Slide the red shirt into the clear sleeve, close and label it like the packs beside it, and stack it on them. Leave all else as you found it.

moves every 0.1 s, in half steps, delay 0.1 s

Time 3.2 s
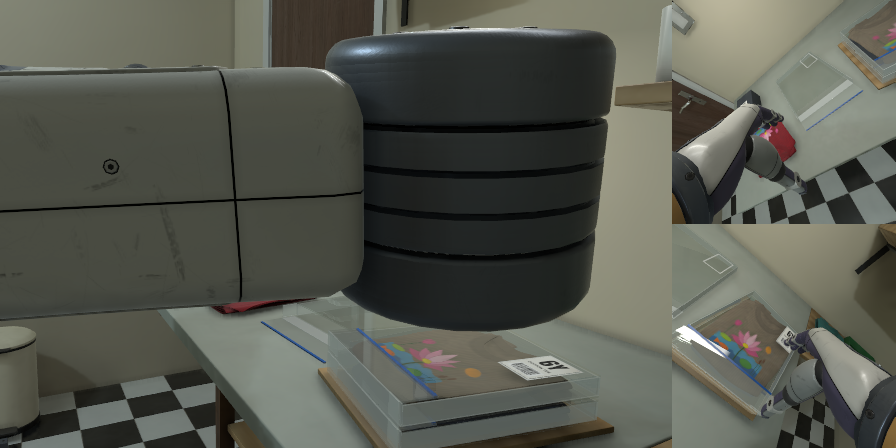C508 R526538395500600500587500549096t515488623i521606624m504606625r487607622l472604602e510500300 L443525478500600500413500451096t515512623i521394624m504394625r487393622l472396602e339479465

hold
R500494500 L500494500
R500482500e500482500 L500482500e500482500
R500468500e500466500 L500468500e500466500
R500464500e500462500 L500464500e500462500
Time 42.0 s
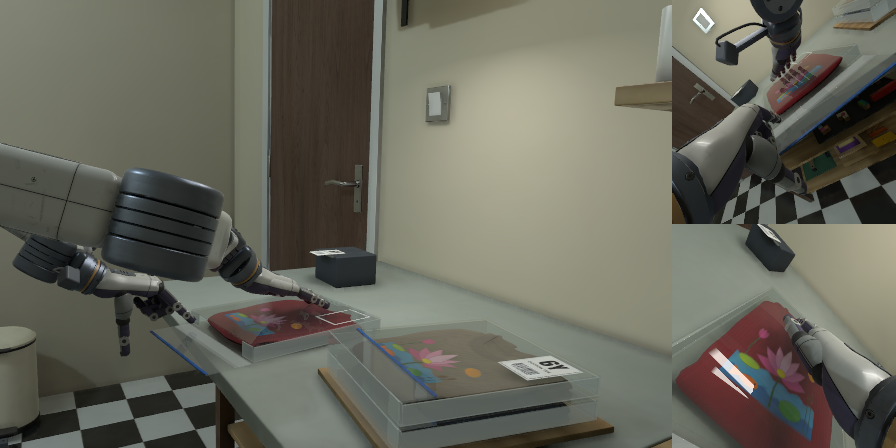C508 R475579482511599511570484570029t555604574i527643597m504653602r483645598l460623585e459518378 L424578475531594516417535456072t515512623i515394624m506456574r490460566l478461560e359551534

L453508455506526487500e486504507
L456514455506528483500e483506504
L467520459508526477500
Rm501495506 L479528463508520477500
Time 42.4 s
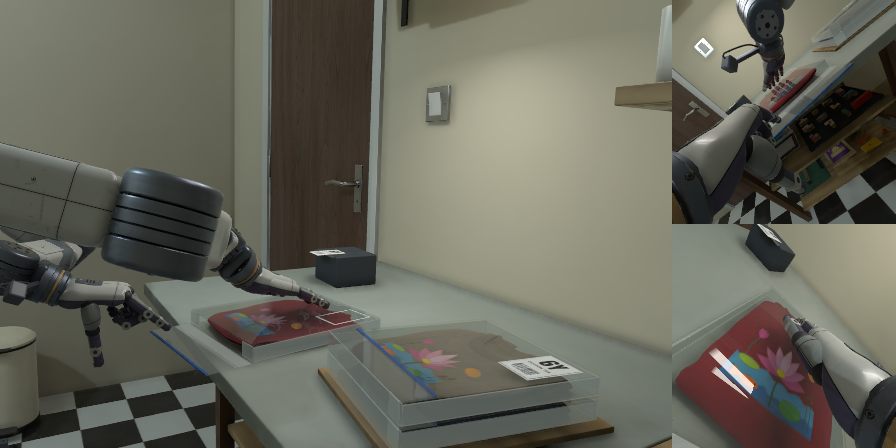C508 R475579482511599511569484570029t555604574i527643597m504653602r483645598l460623585e459518378 L416580466543589514415545472072t515512623i515394624m506456574r490460566l478461560e356552534

L488538464506514480500
L502542471503504485500
L520540487502494494500e509518475
Rm500495505 L536528504499488502500
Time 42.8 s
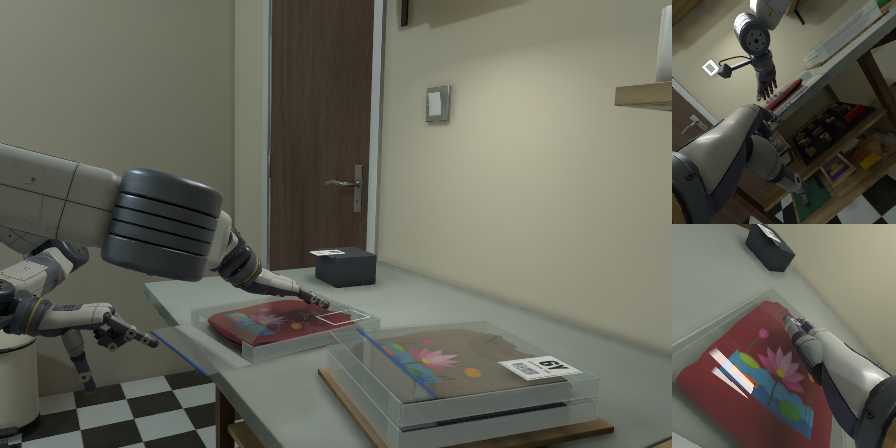C508 R474579482511599511570484570029t555604574i527643597m505653602r483645598l460623585e459518378 L415587460555582513420557480072t515512623i515394624m506456574r490460566l478461560e354557532

Rm500496505 L546510520498486506500
Rm500495505 L541488522498488506500
Rm500496504 L530466517500490504500
Rm500496505 L521456511498492503500e523486498
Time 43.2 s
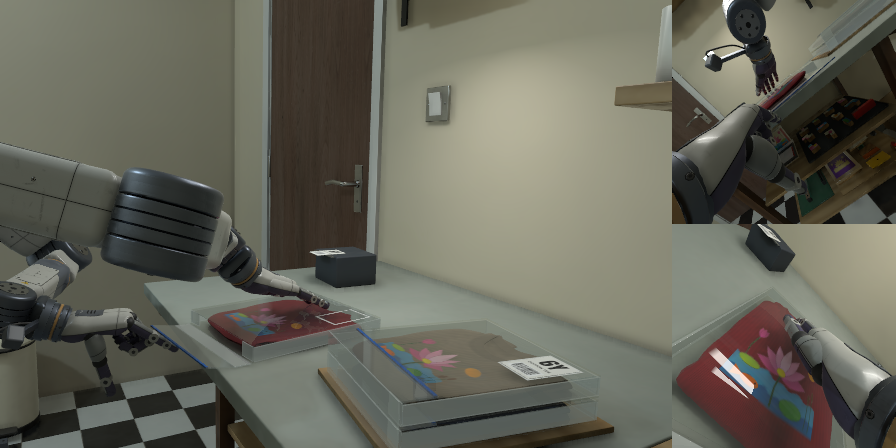C508 R474579482511599511570484570029t555604574i527643597m504654602r483645598l460623585e459518378 L422588463551584518420554473072t515512623i515394624m506456574r490460566l478461560e357557529

Rm500495505 L521458511498492503500e523484501
Rm500495505 L523466515498494503500
Rm500496504 L526476519499494502500
Rm500494506 L527488520
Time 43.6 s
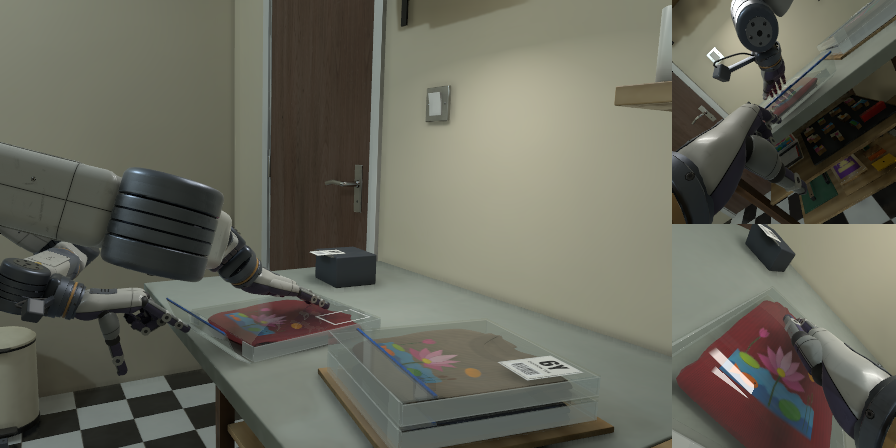C508 R475579482511599511570485570030t555604574i527643597m504654601r483645598l460623585e459518378 L427580466548586519421552468072t515512623i515395624m506456574r490460566l478461560e361555529

L527496520
L517494514
L502482501500498500500
L501468498e516490498
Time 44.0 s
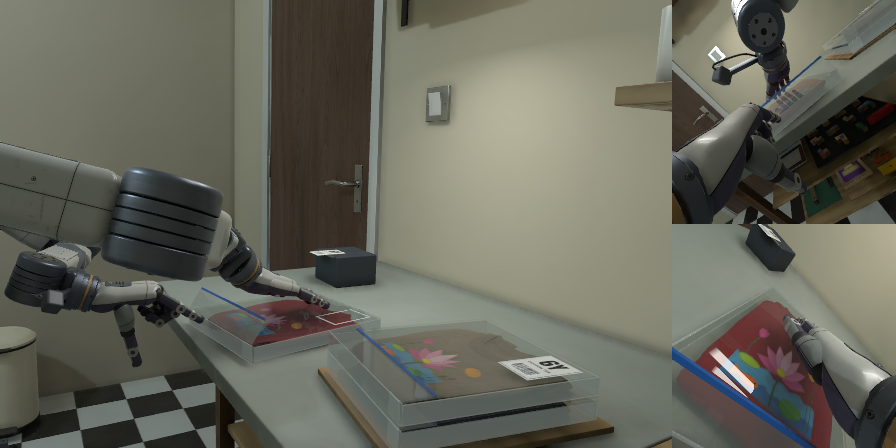C508 R475579482511599511570485570029t555604574i527643597m504654601r483645598l460623585e459518378 L431578469548585520421552467072t515512623i515394623m506456574r490460566l478461560e361553530

L512460508501500498500e517480506
L529468521501500498500
L536486528
L536502528
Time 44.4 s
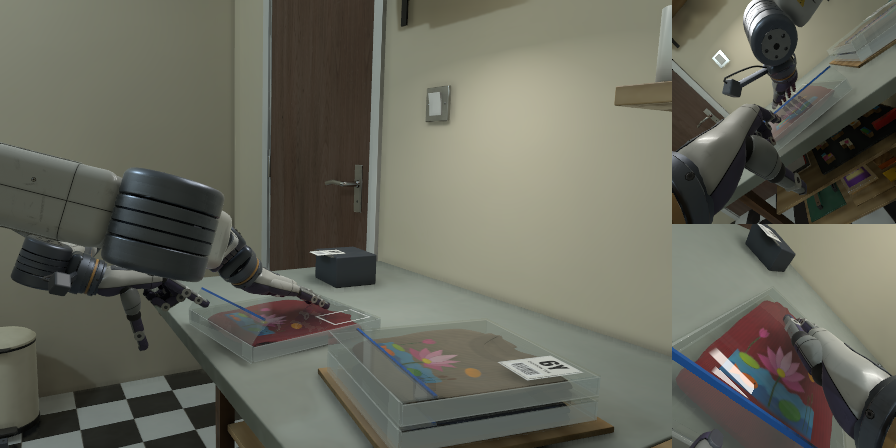C508 R475579482511599511570485570029t555604574i527643597m504654601r483645598l460623585e459518378 L434571471549585520422553467072t515512623i515394624m506456574r490460566l478461560e364550532

L530514524499498502500
Rm501494507 L522522517
L516526513497500505500
L509520508e500494504
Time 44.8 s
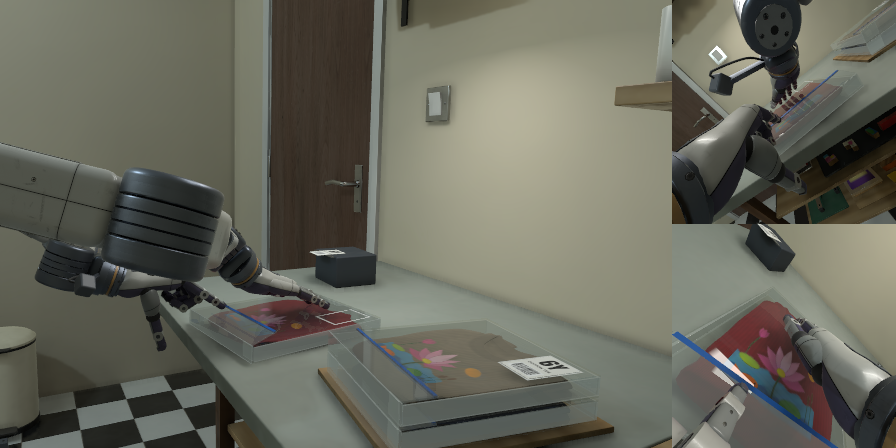C508 R475579482511599511570485570029t555604574i527643597m504654602r483645598l460623585e459518378 L439574475548585520422552466072t515512623i515394624m506456574r490460566l478461560e363549533

Le502494504
R499492497m500494506 L505494503
R499470497 L510476507
R498442499 L520456510
